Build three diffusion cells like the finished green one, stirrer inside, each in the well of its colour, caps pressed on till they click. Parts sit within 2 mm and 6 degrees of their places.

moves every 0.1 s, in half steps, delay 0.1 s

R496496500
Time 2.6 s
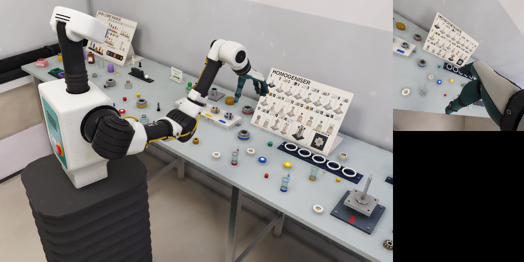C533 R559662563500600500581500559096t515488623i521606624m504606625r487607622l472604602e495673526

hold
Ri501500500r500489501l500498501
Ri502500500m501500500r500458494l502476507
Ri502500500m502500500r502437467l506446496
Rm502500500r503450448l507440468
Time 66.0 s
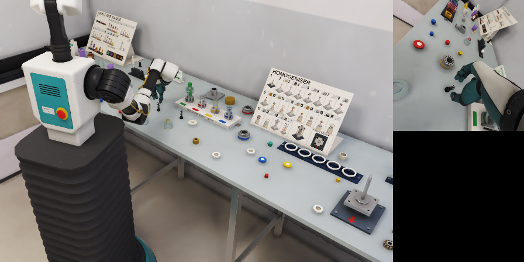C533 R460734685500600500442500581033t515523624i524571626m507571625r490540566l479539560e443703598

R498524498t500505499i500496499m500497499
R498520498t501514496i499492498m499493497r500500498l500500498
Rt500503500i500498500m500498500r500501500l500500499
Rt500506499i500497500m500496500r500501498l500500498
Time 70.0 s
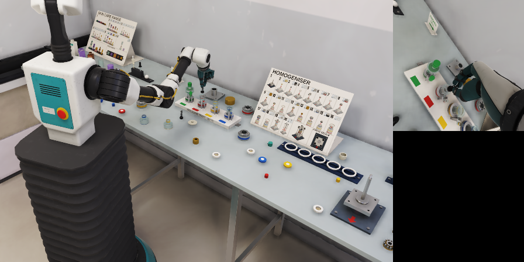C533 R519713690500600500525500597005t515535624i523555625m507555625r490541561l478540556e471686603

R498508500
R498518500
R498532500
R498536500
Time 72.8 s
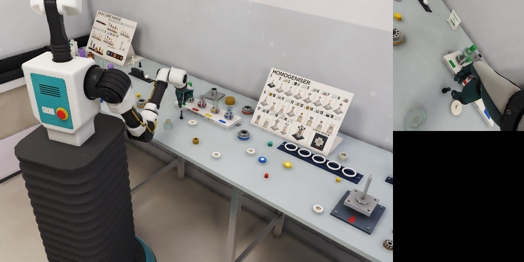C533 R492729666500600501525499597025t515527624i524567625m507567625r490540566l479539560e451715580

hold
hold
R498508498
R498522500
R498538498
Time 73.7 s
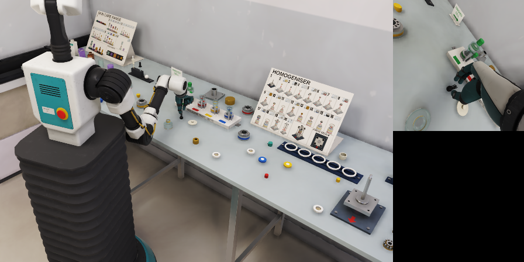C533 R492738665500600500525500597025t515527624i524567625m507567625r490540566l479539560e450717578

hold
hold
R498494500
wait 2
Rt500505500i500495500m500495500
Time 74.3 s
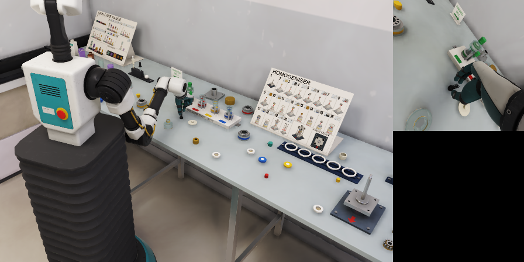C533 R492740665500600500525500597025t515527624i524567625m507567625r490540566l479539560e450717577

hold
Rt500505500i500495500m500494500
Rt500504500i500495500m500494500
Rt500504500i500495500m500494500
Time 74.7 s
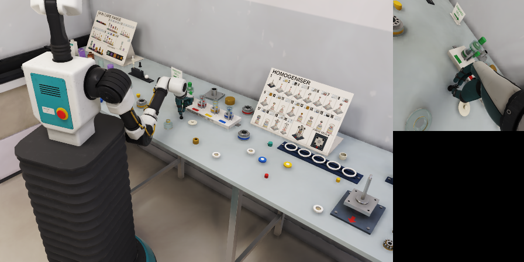C533 R492740665500600500525500597014t515532624i524561625m507561626r490540566l479539560e450717577

Rt500504500i500495500m500494500
Rt500504500i500495500m500494500
Rt499500500i500495500m499499499
Ri500494500
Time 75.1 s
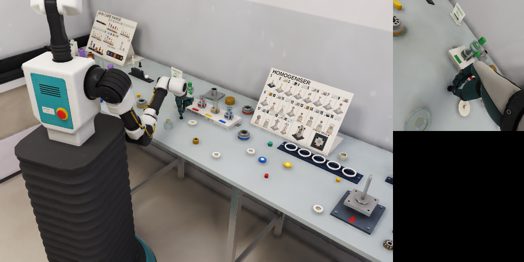C533 R492740665500600500525500597006t516535625i524555626m507555626r490540566l479539560e450717577

Rt500506498i499499499m499496498r500500499l500500499
R498494500t501507498r500500498l500500498
R500474500500504500500t501507498r500500497l500500497
R506448500500512500500i500499499
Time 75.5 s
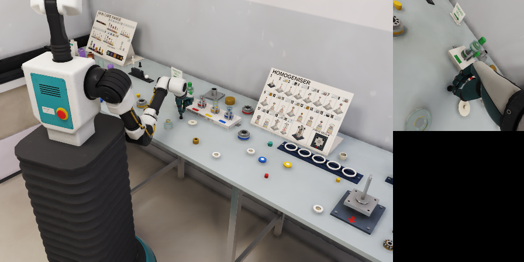C533 R492739665500600500525500597004t516536624i523555625m506555626r491540565l479539558e450717577

R526424505500526500500i500497499r500501498l500501498
R548416512500540500500t499505499r499501498l500501498
R571420519500554498500
R581430519498562500500
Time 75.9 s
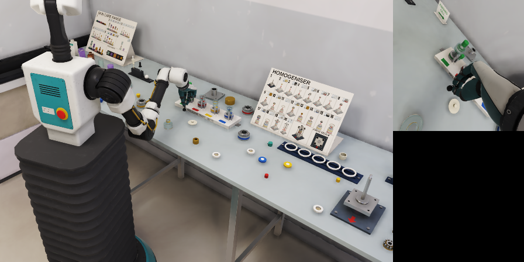C533 R498726667500600500543500590004t516536624i524554625m506555626r490541562l478540556e452714582

R587438519498568500500
R587440521500568498500
R589444521500568498500
R591446521500566498500
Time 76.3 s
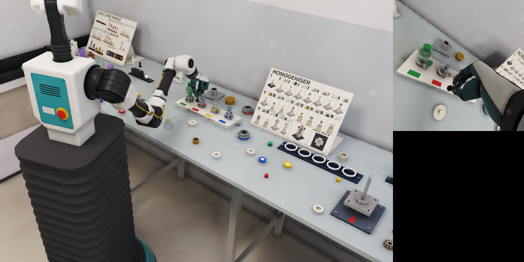C533 R515715671499600500577500564004t516536625i524554625m506555626r490541561l478540555e459704593

R595458521500560498500
R589476521500548498500
R566506514500532498500
R538526507500518498500
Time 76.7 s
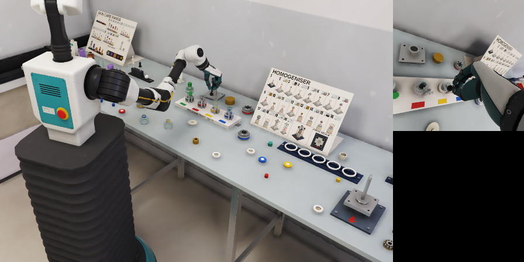C533 R533709675499600500595501532004t516536625i524554625m506555626r490541561l478540555e467689603

R510528502500508498500
hold
hold
hold
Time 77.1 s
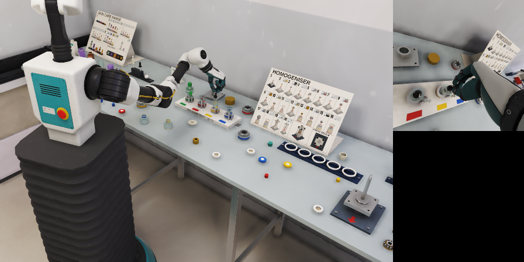C533 R536713676500600500597500526004t516536625i524554625m506555626r490541561l478540555e469686604

hold
R500506496
R502518496
R502530494
R498536496
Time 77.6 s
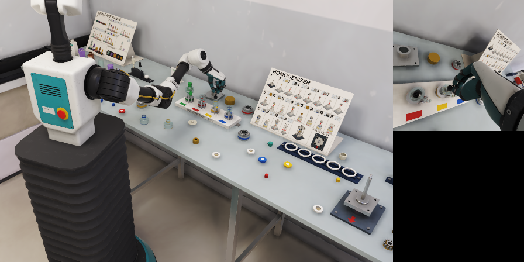C533 R536715676500600500596500526004t516536625i524554625m506555626r490541561l478540555e469687604

R498540498
R496538500t498505499r500501499
R496534498
R496526498
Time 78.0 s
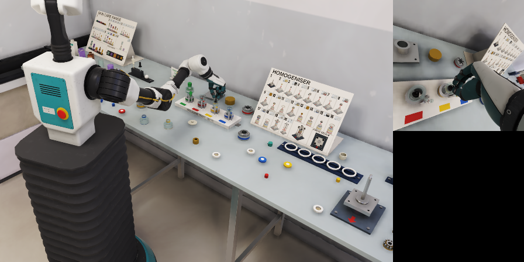C533 R536723676500600500596500526004t515536625i524554625m506555626r490541561l478540555e469689603

R498514498
hold
hold
Rt499504499i499499500m500497499
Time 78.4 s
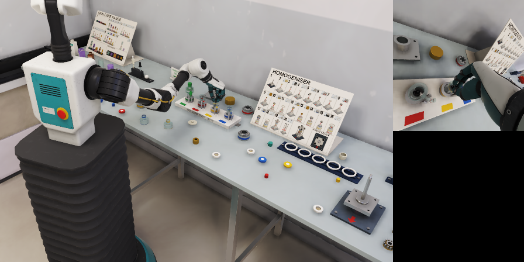C533 R536727676500600500596500526004t515536625i524554625m506555626r490541560l478540555e468690602

R498496498t500501500i500499500m500499500
Rt500499500i500501500m500501500
R498492498t500497500i500503500m500503500
R498474496500502500500t500495500i500506500m500505500
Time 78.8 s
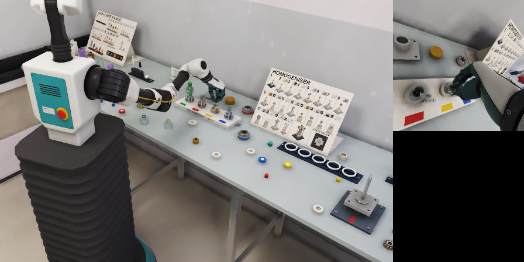C533 R536727675500600500596500527007t515534625i524555625m506556626r490541560l478540555e468690602

R500452488500506500500t500489499i501512500m500513499r500500502l500500502
R511436460502514500500t500493499i500510500m500510499r500499503l501499503
R525442427500520500500t500497499m500506499r500498503
R538466395500528500500r500499503l501499502
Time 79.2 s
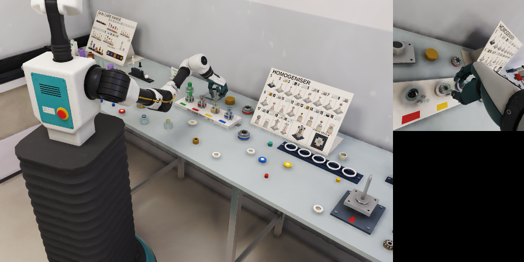C533 R538719671500600500598500521026t515526624i524566625m506567625r490541563l479540557e469690602

R544490382500532500500m500499500l500500502
R547510376500536500500
R547514376498538500500r500500501
R546516378498542500500
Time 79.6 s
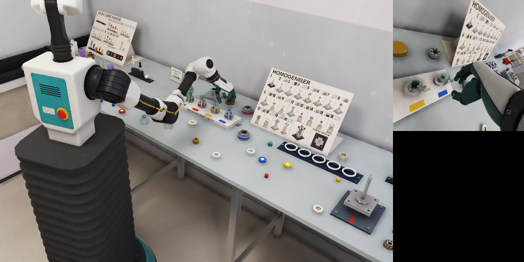C533 R547718650500600501600500500025t515527624i524567625m506567625r490540565l479539559e476698590

R544516380498544500500
R544516382500544500500
R544516382500544500500
R544514382500544500500
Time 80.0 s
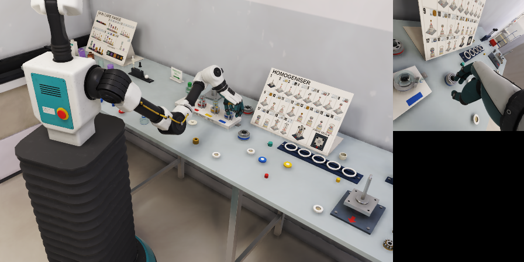C533 R555721627501600501596500472025t515527624i524567625m506567625r490540566l479539560e484702576

R542514383498544502500
R542516381498546502500
R544516382498546500500
R544516380500544500500
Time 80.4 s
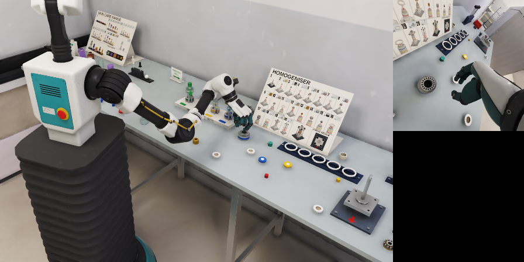C533 R564725605500600500584500445025t515527624i524567625m506567625r490540566l479539560e493702560

R544514380500542500500
R544514380500540500500
R546514378498540500500
R547516376498538500500
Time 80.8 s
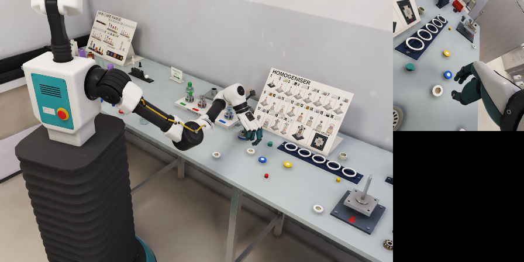C533 R574729579500600500563500423025t515527624i524567625m506567625r490540566l479539560e503694540

R547516374500536500500
R542520381500530500500
R540520393500524500500
R527524421500514500500
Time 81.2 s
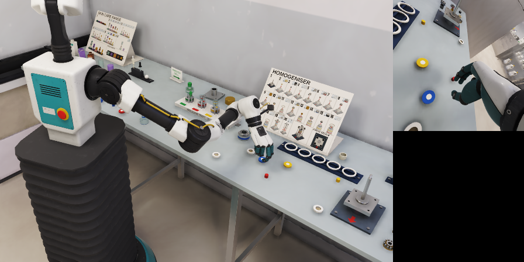C533 R582733559500600500548500412025t515527624i524567625m506567625r490540566l479539560e507686529

R516524447500508498500
R505518474
hold
hold
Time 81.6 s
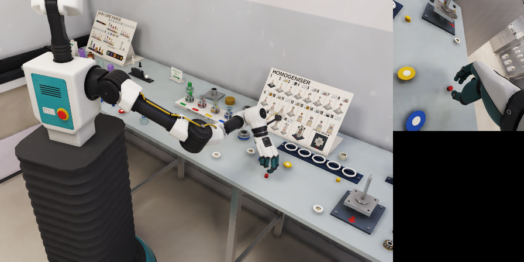C533 R586738550500600500543500410025t515527624i524567625m506567625r490540566l479539560e508682524

hold
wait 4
R496496502
hold
hold
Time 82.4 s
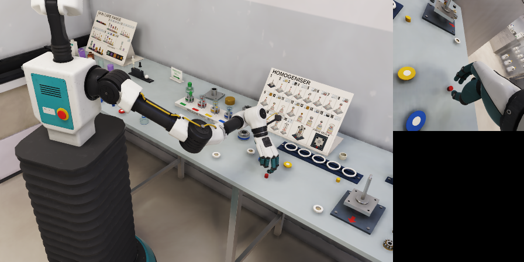C533 R586738550500600500543500410025t515527624i524567625m506567625r490540566l479539560e508682524

hold
R496508498
R496520498
R494536498
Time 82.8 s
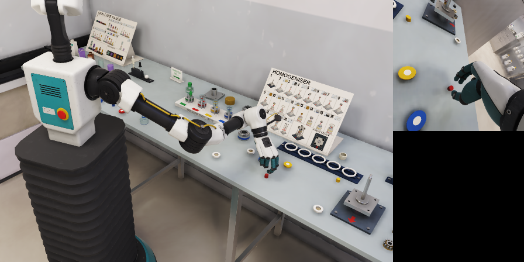C533 R585739550501600500543500410025t515527624i524567625m506567625r490540566l479539560e508683524

R494542500
R496538502
R498528500
R498512500
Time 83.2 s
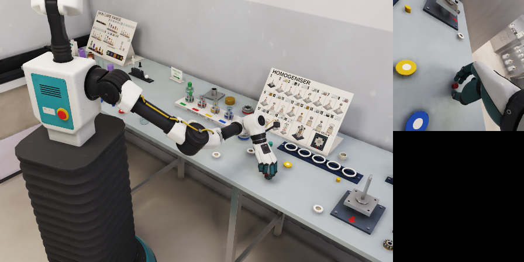C533 R585747550500600500543500410025t515527624i524567625m506567625r490540566l479539560e506688528

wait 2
R496498500t500502500i500499500m500499500
Rt500503500r500501498l500500498
Rr500500497
R496494500i500498500m500498500r500500497l501500497
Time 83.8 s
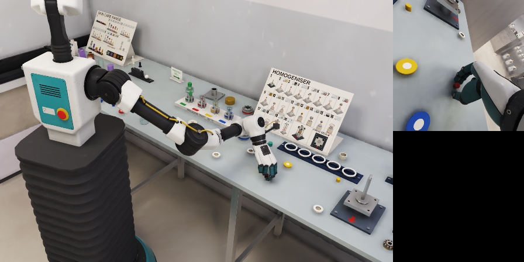C533 R585748551501600500543500410023t515528624i524566625m506566625r490540565l478539559e505690529

R492478508t500502500r500501498
R485458521498496500500t500502500r500501498
R470448555500488500500t500502500i500499500m500499500l500501499
R453452586500482500500t500503500i500496500m500496500r500499504l500500503
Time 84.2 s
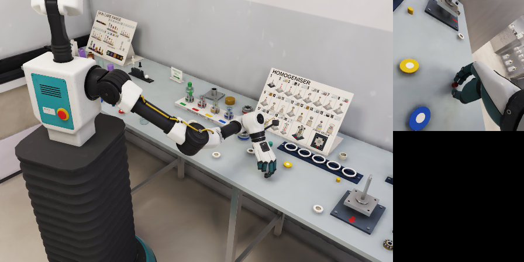C533 R584744553501600500544500410019t515530624i524564625m506564625r490541562l479539556e506688528

R440458612500476500500t500503500i500496500
R435464624500472502500t500503500i500495500m500495500
R435468628500468502500t500503500i500495500m500495500
R442472618500470500500t500503500i500495500m500495500
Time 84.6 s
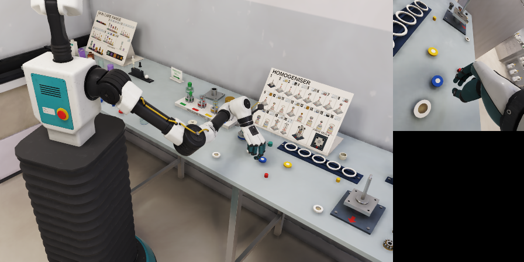C533 R573737574500600500558500419011t515534624i524560625m506559625r490540566l479539559e503693533

R461482575500480500500t500503500i500495500m500495500
Rt500498500i500495500m500495500
Ri500495500m500495500
Rt500503499i499499499m500499499
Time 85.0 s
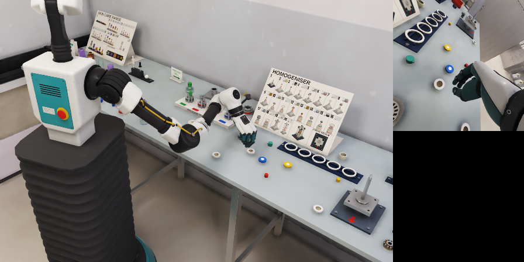C533 R567734586500600500567500426003t515535624i524553626m506553625r490540566l479539559e498700544

R502496490500502500500m500502499r500500499
R509494476500504500500t500499500i500507500m500507500
R522496453500510500500t500492501i501512501m501512501r500501500
R535496427500516500500t500489501i501513501m500513501r500500501
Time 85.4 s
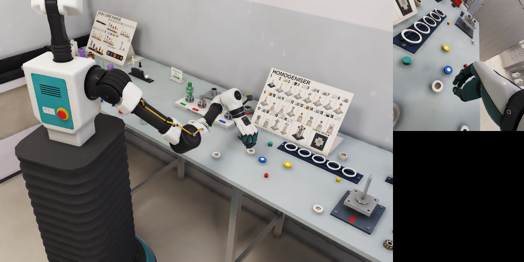C533 R569734583500600500566500425005t515536624i523556625m506556625r490540565l479539559e499699543

R543498408500524500500
R550496394500530500500i500504500m500504500
R552500394500530500500
R548502402500526498500
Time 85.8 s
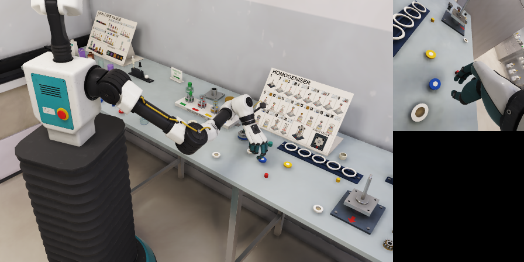C533 R577735566500600500553500415025t515527624i524567626m506567625r490540566l479539559e505691532

R537508419500518498500
R526514443500512500500
R515516465
R505510486
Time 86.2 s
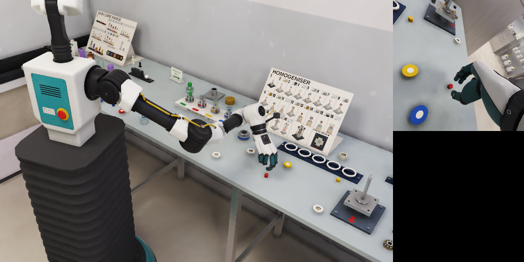C533 R585737552500600500543500410026t515526624i524567625m506567625r490540566l479539559e508683525

hold
hold
R496506500
R496520500
